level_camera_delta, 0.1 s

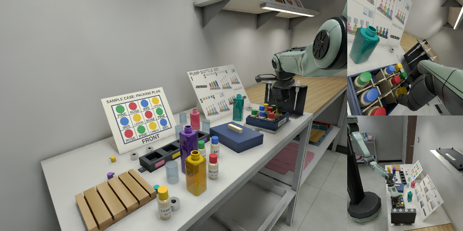R 480 291 831, 15 99 -5, 39 -1 92, 9, tips 20 36 148, 21 76 150, 8 54 76, -14 52 68. Base. Camera 378, -2 33 94, 100 7 0

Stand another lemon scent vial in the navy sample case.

R500501500500500500501t500499500i500501500m500500500r500500500 B500500500
